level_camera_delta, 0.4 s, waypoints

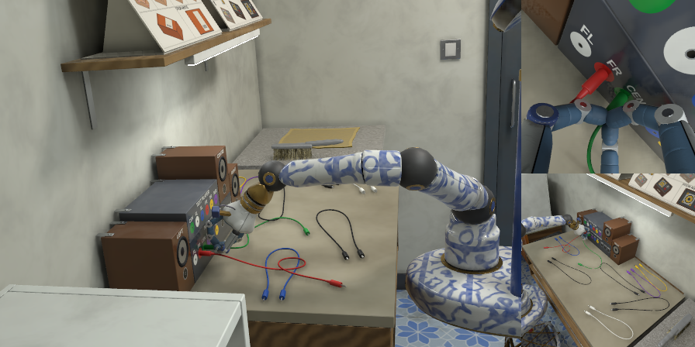R -168 632 1402, -65 75 13, -6 -22 97, 0, tips 0 -9 133, 5 3 130, -7 6 134. Base. Camera 687, -3 30 95, 100 8 0

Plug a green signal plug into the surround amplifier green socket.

R502499500500500500526t500524477i475486472m529481462 B501500499
